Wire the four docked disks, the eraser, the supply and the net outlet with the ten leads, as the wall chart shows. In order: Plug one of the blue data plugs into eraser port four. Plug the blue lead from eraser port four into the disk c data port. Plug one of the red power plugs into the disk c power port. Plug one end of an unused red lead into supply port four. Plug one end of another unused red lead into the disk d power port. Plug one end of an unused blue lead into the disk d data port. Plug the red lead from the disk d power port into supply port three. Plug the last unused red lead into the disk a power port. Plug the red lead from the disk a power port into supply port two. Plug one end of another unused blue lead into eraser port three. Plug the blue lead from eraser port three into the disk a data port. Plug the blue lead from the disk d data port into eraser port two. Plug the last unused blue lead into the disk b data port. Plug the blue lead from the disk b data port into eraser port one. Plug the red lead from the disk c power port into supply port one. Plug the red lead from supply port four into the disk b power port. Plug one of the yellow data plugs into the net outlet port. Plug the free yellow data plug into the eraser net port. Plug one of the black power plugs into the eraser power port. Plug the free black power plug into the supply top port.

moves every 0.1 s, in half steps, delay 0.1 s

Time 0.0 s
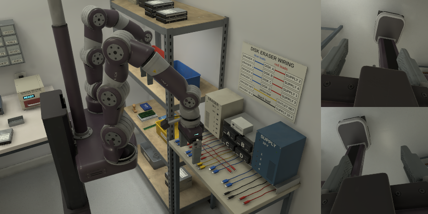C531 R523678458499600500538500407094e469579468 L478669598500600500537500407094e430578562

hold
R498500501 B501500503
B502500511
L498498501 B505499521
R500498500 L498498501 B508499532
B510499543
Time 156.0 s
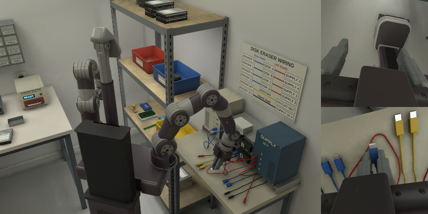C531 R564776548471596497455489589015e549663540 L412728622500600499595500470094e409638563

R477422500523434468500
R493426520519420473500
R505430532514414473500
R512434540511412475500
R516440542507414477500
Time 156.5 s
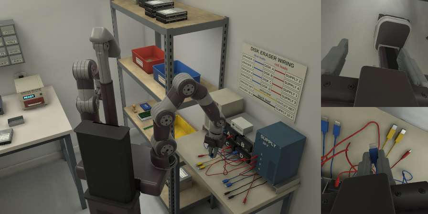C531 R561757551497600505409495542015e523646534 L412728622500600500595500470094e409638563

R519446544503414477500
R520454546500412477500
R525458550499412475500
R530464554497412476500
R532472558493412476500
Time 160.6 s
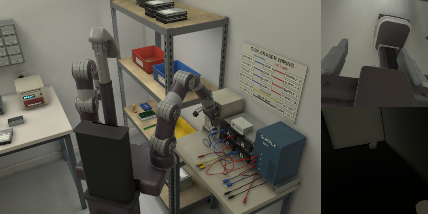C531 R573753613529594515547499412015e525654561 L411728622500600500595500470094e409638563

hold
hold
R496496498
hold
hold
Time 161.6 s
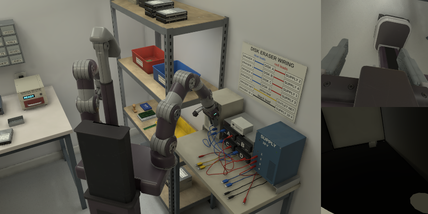C531 R572753612528595515547500412022e524654561 L412728622500600500595500470094e409638563

R481454476503516505500
R479444452510540513500
R480448431516566519500
R483460417519582524500
R488468414517586525500
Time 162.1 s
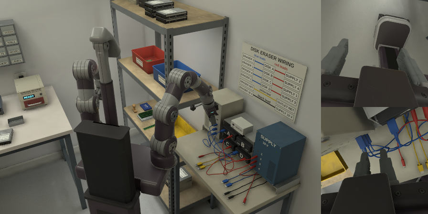C531 R568742602524596514514511402022e519647551 L412728622500600499595500470094e409638563

R493480409515586526500
R497490404513586525500
R501500400511590526500
R504508397510588524500
R508516395507590524500
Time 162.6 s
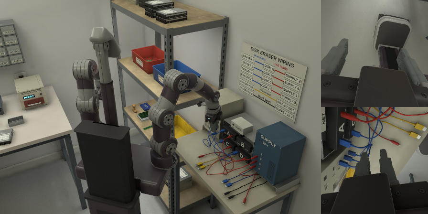C531 R567739581514598513445518418022e514643538 L412728622500600499595500470094e409638563

R509520397504590523500
R511522401503590521500
R514522401501590521500
R516524405500590519500
R517526411498590515500
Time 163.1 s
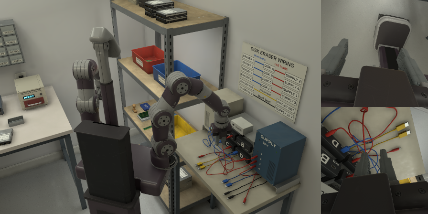C531 R571744553502599512400503491022e517643532 L412728622500600499595500470094e409638563

R522528415496592514500
R525528417498592513500
R529536420496592514500
R529546423492588518500
R526566438489572528500
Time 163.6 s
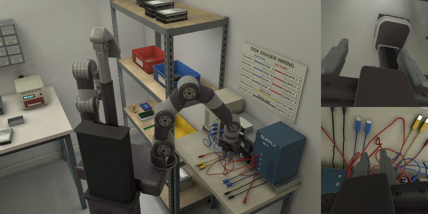C531 R577752532497599510425491566022e527646527 L412728622500600500595500470094e409638563

R519586458486550536500
R513600478487526540500
R507602491489508541500
R501588497492500530500
R497570499495498515500
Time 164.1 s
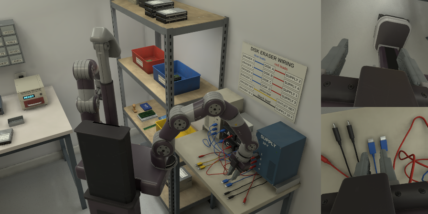C531 R581775525467594504453480586022e554664524 L412728622500600500595500470094e409638563

R496540500498500504500
hold
hold
R500498500
hold
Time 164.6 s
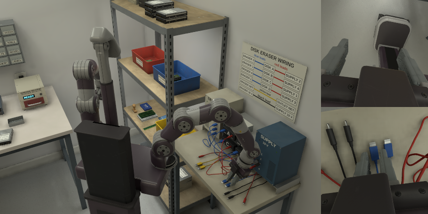C531 R581782525463593503454479586022e561673524 L412728622500600500595500470094e409638563

R499500498
R498504497500498500500
R496506498
R497508499
R497510502
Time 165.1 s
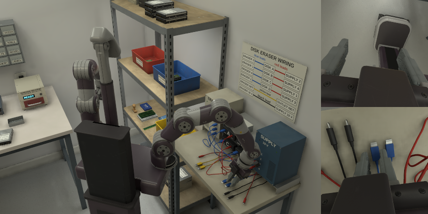C531 R581783524463593502453479586022e561673524 L412728622500600500595500470094e409638563

R497510502
R498506501
R498502501
hold
hold
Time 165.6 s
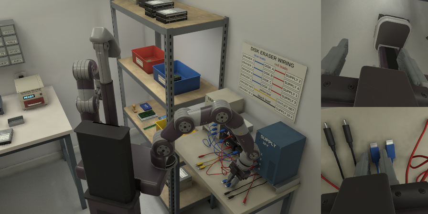C531 R581785525463593502453480586022e562675524 L412728622500600500595500470094e409638563

R498500501502500499478
hold
hold
hold
R498498501
